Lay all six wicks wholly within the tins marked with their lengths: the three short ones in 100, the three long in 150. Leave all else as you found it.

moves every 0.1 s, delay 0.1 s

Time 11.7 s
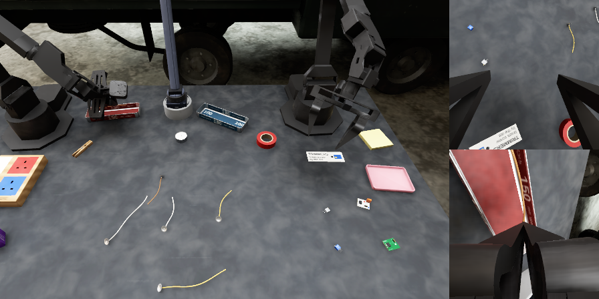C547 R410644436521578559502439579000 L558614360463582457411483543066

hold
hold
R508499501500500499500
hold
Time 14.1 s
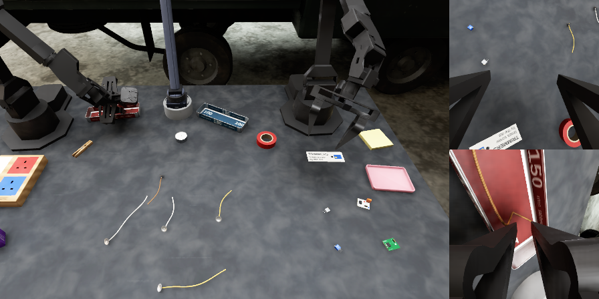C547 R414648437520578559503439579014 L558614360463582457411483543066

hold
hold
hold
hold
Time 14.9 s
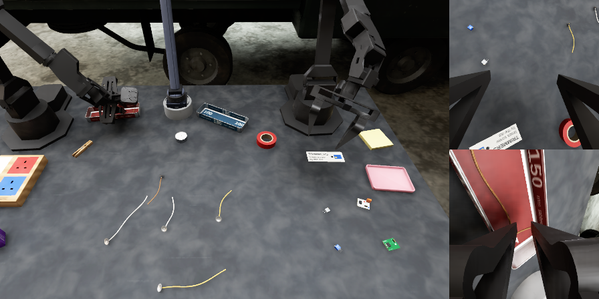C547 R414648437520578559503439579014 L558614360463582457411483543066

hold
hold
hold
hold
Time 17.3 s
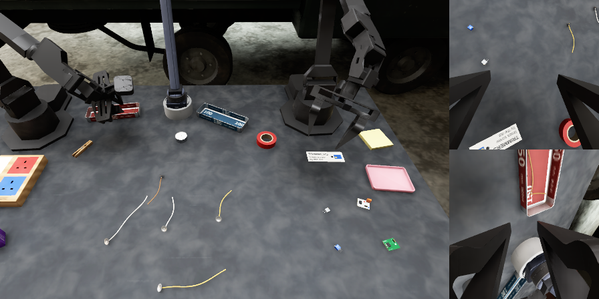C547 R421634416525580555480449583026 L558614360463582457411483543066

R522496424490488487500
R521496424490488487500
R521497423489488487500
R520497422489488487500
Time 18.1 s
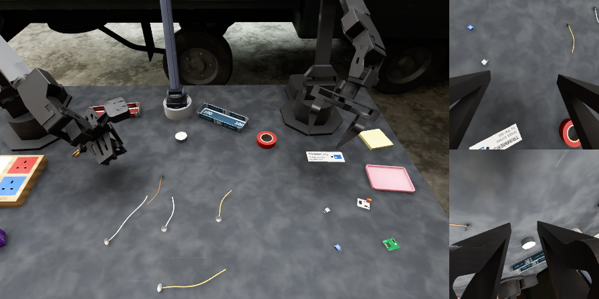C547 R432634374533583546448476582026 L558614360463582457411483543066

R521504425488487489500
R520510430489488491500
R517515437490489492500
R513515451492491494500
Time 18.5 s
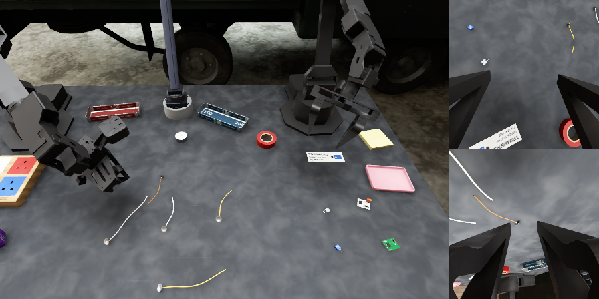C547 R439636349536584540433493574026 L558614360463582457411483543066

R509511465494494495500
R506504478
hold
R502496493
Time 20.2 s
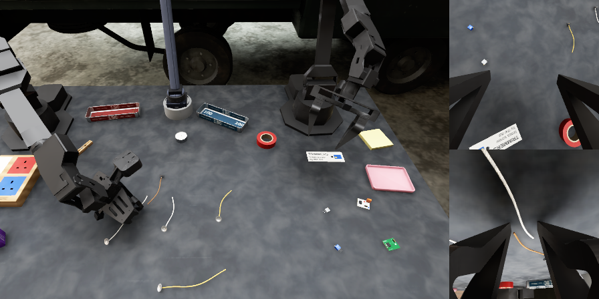C547 R445652343537584539428499570026 L558614360463582457411483543066

R502503501500500499475
hold
hold
R501503502500500500500
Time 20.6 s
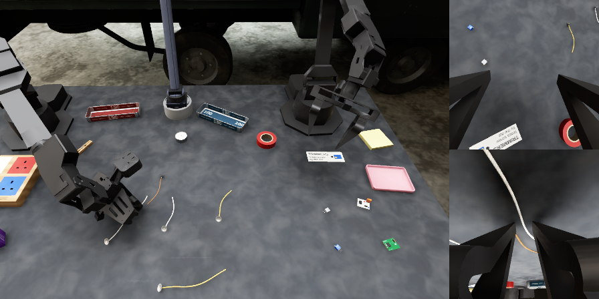C547 R445652342538584539429500570008 L558614360463582457411483543066

hold
hold
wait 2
R503475498497500498500
R505448495495500496500
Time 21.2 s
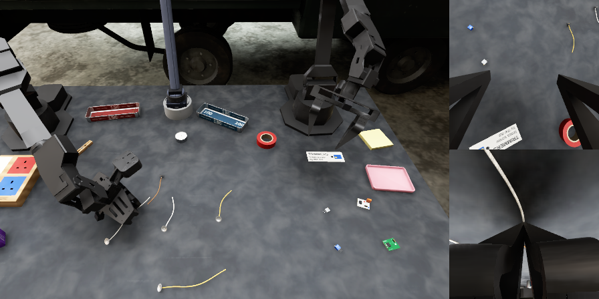C547 R445652342538584539429500570000 L558614360463582457411483543066

R504423496495499495500
R504401497
R502394500
R497398505496500496500
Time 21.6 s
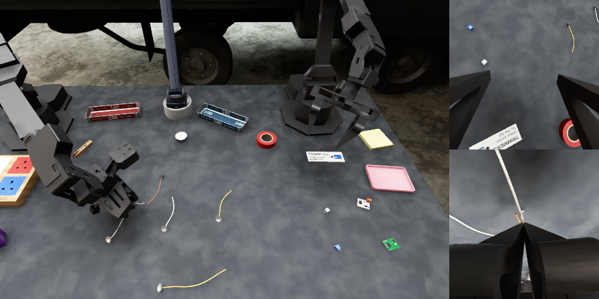C547 R445642342538584539429500570000 L558614360463582457411483543066

R489411520499503498500
R480426536503507501500
R472443549506510502500
R465458558508513503500
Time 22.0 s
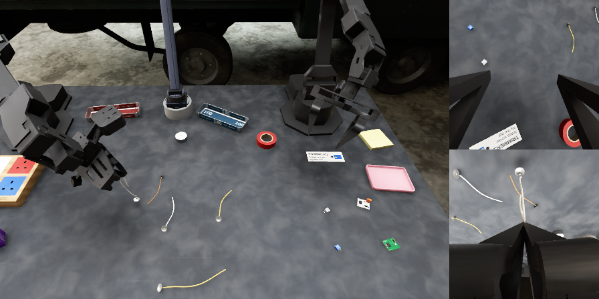C547 R442620346538584539431497572000 L558614360463582457411483543066

R462471561509514504500
R462479562509515505500
R462485564509515505500
R463488567510515506500
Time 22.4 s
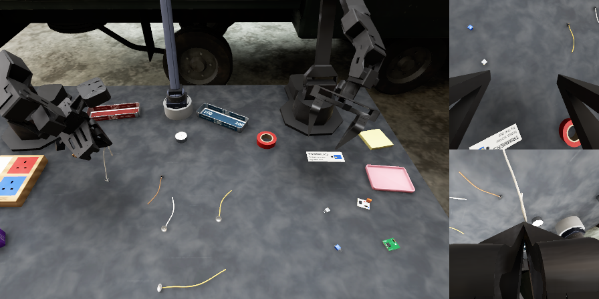C547 R431614363537582544443483581000 L558614360463582457411483543066

R464490569510515506500
R466491570510514506500
R465493570510514507500
R463494570510514507500
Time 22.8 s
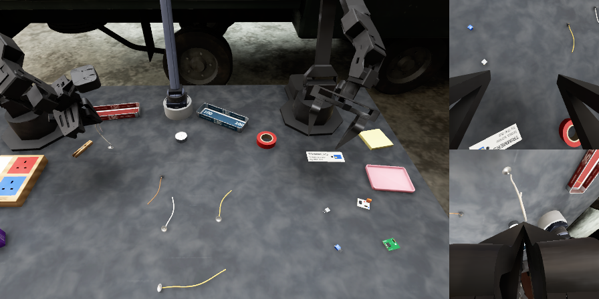C547 R420614384537579549460466585000 L558614360463582457411483543066

R462495570510514508500
R461495570510513508500
R461496570511512509500
R461497568511512509500
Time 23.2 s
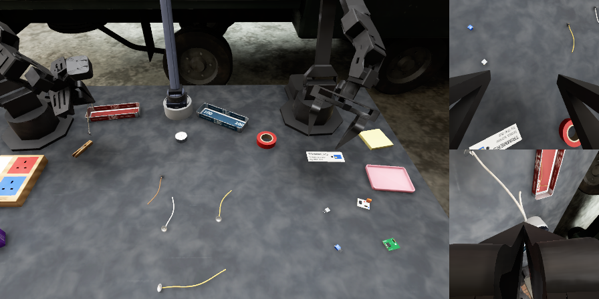C547 R408614405536577553479452585000 L558614360463582457411483543066

R465499562510511508500
R469501553508510507500
R477501540506507505500
R484500528504505503500
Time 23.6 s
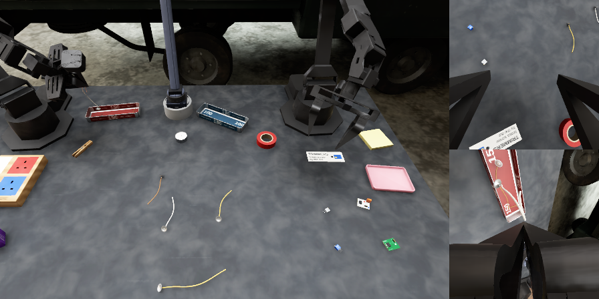C547 R396614426534575557498440580000 L558614360463582457411483543066

R491499517
hold
hold
hold
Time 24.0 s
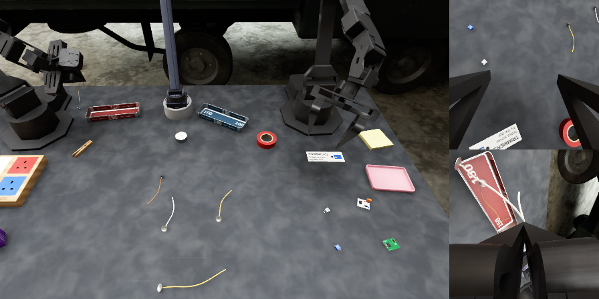C547 R393615431533574558502437578000 L558614360463582457411483543066

hold
hold
hold
hold
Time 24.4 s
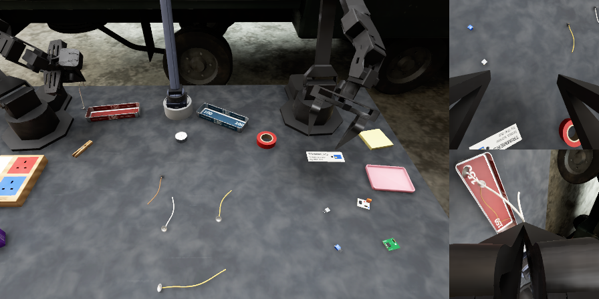C547 R392615431533574558502437578000 L558614360463582457411483543066

hold
hold
hold
hold
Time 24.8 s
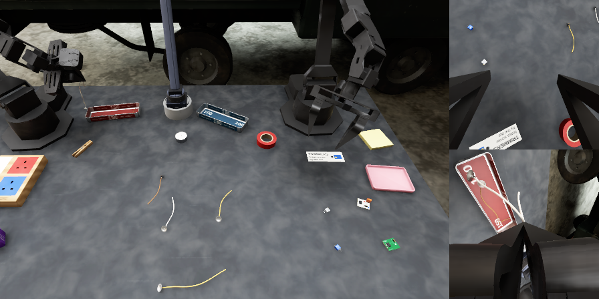C547 R392615431533574558502437578000 L558614360463582457411483543066

hold
hold
hold
hold
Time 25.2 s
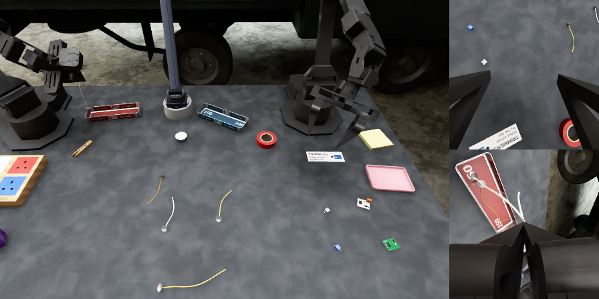C547 R392615431533574559502437578000 L558614360463582457411483543066

hold
hold
hold
hold
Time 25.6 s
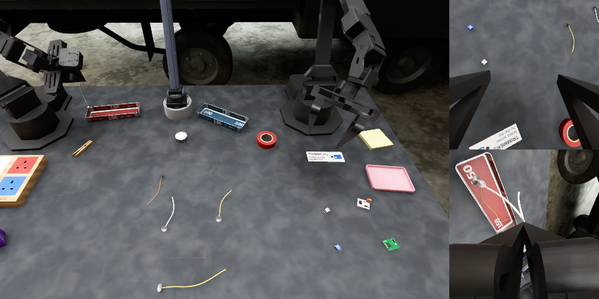C547 R392615431533574559502437578000 L558614360463582457411483543066

hold
hold
R502506507500500499500
R504515512500501500500
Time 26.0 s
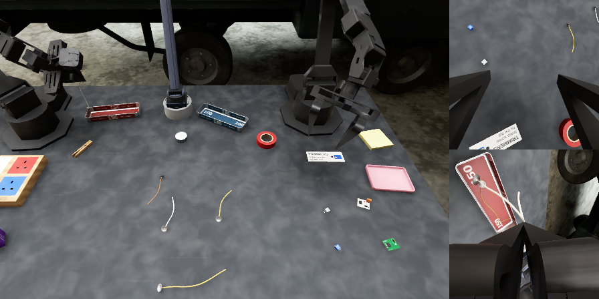C547 R392615431533574559502437578000 L558614360463582457411483543066

R504524512
R504530509500500500500
R507535505
R513538504
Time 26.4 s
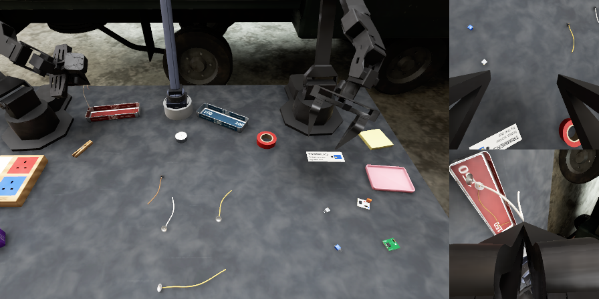C547 R393622434534574558502438579000 L558614360463582457411483543066

R527536504500501500500
R539533504500502499500
R543534504
R544536503499501499500
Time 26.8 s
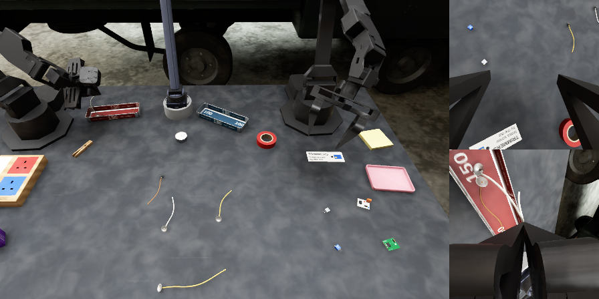C547 R401633435534574558502438579000 L558614360463582457411483543066

R542537503
R539536504
R533527503
R526516503
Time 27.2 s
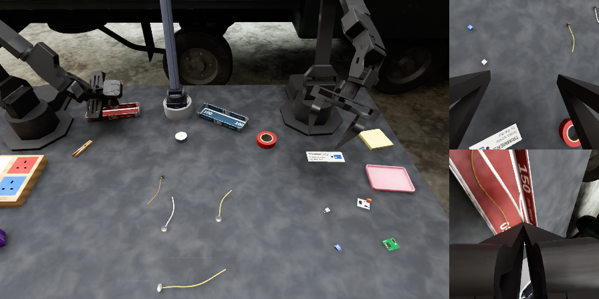C547 R412645436534575557502439579000 L558614360463582457411483543066

R518507501
R512501501500501499500
hold
hold
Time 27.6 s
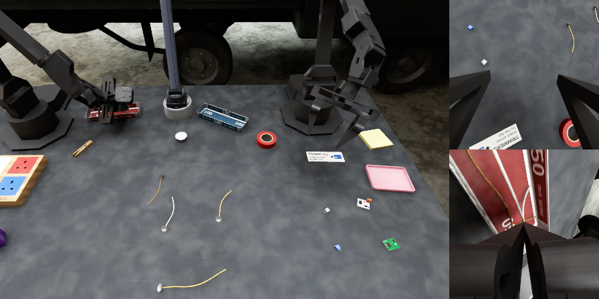C547 R416648437534575557503439579000 L558614360463582457411483543066

hold
R505498499500501499514
hold
hold
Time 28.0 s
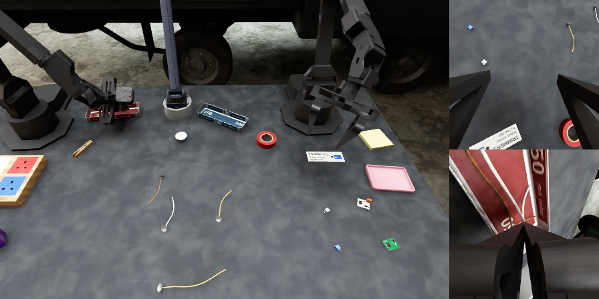C547 R417648437534575557503439579007 L558614360463582457411483543066

hold
hold
hold
hold
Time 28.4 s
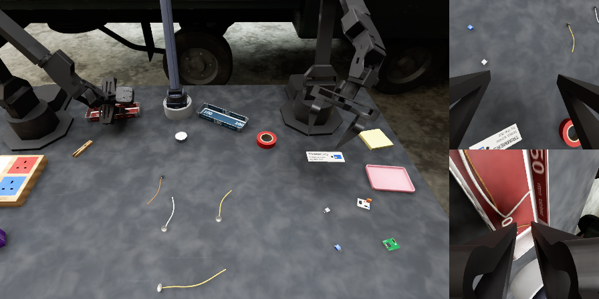C547 R417648437534575557503439579014 L558614360463582457411483543066

hold
hold
hold
hold
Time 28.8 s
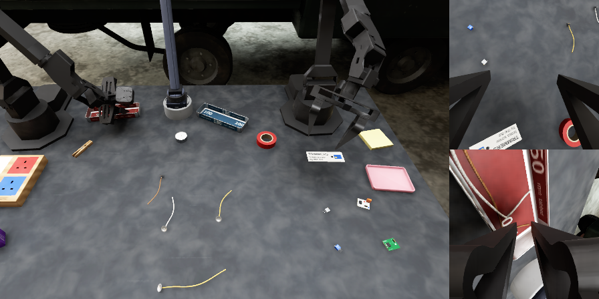C547 R417648437534575557503439579014 L558614360463582457411483543066

hold
hold
hold
hold
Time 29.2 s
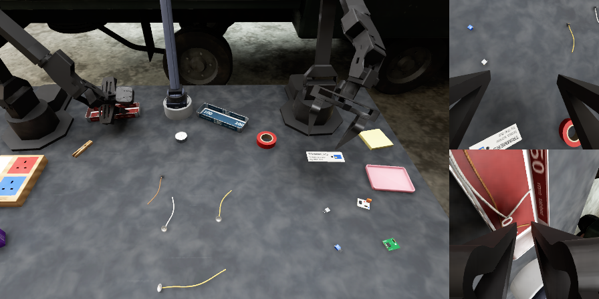C547 R417648437534575557503439579014 L558614360463582457411483543066

hold
hold
R506481499499500497500
R508465495499500496512
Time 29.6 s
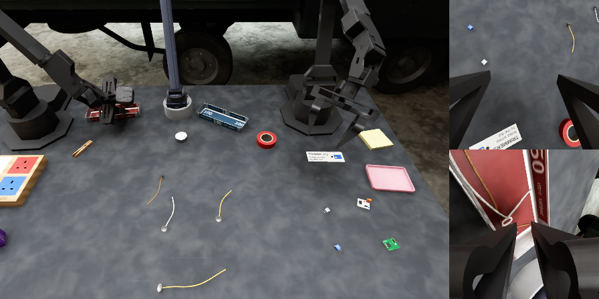C547 R417648437534575557503439579014 L558614360463582457411483543066

R513453480498501492500
R519450462497502489500
R523463444495504489500
R526476433494506490500
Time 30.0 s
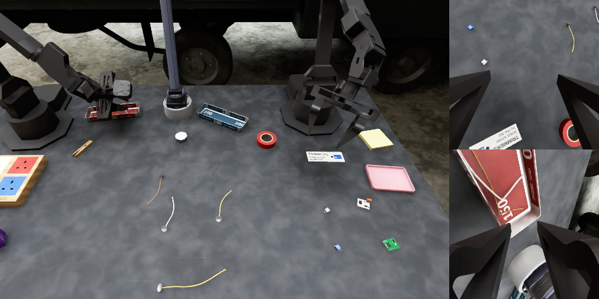C547 R419638431537574555502439580026 L558614360463582457411483543066

R527484427493507489500
R528491424493507490500
R526494422493508490500
R525495421492508490500
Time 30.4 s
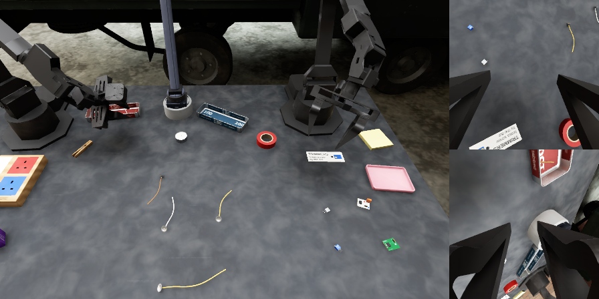C547 R426634412547574548502444583026 L558614360463582457411483543066

R524495421492508491500
R525494422491508491500
R526494423491508492500
R527494423490508492500
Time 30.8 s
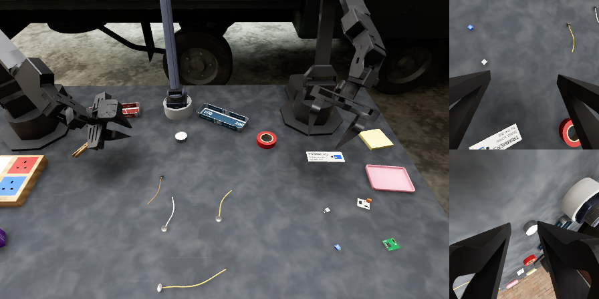C547 R433634389557573538504451587026 L558614360463582457411483543066

R527494423489508493500
R525493422489508493500
R525493422488508494500
R525493422488508494500
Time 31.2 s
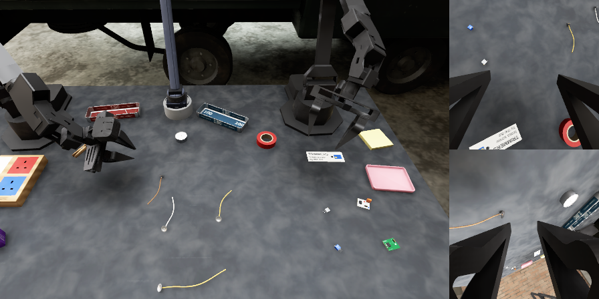C547 R442633364565572525508461592026 L558614360463582457411483543066

R525494422488508495500
R525494421488509495500
R525494421488509496500
R526493422488509496500
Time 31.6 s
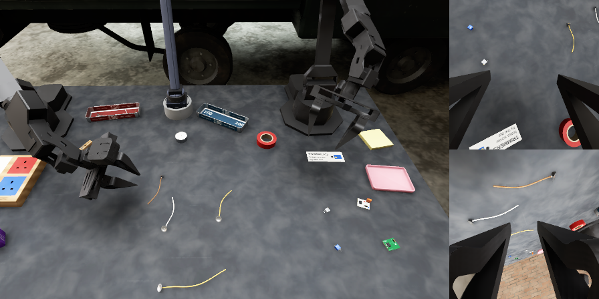C547 R449633341570571511514471595026 L558614360463582457411483543066

R527493424487508497500
R527493425487508498500
R525498426487508498500
R523504427487508499500
